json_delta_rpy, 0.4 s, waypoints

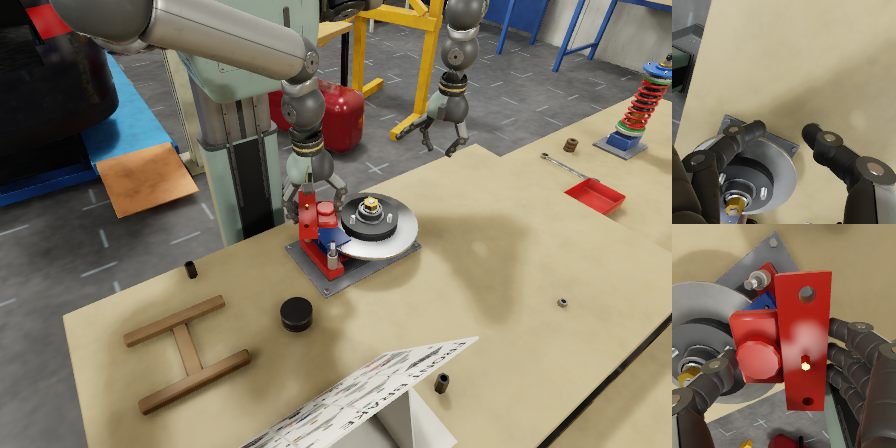R 382 -23 167, 3 6 -100, -48 -87 -7, 72, tips 0 -47 145, 23 42 147, 0 42 147, -23 42 147. L 377 343 193, 0 2 -100, 92 40 0, 31, tips 0 25 145, 23 -102 129, 0 -23 147, -23 -103 129. Base. Camera 942 -350 707, -61 42 -67, 55 83 1

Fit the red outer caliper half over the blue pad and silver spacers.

{"right": {"position": {"x": 14.3, "y": 23.3, "z": -8.0}, "rotation": {"roll": 0.1, "pitch": -0.1, "yaw": 28.1}, "grip": 0.45, "thumb": {"thumb_x": 0.0, "thumb_y": 34.1, "thumb_z": -7.0}, "index": {"index_x": 0.0, "index_y": -19.6, "index_z": -3.1}, "middle": {"middle_x": 0.0, "middle_y": -21.3, "middle_z": -3.1}, "ring": {"ring_x": 0.0, "ring_y": -20.3, "ring_z": -3.1}}, "left": {"position": {"x": -0.1, "y": 0.2, "z": 0.0}, "grip": 0.25, "thumb": {"thumb_x": 0.0, "thumb_y": -0.2, "thumb_z": 0.0}, "index": {"index_x": 0.0, "index_y": 0.1, "index_z": 0.1}, "middle": {"middle_x": 0.0, "middle_y": -0.1, "middle_z": -0.1}, "ring": {"ring_x": 0.0, "ring_y": -0.7, "ring_z": -0.2}}}
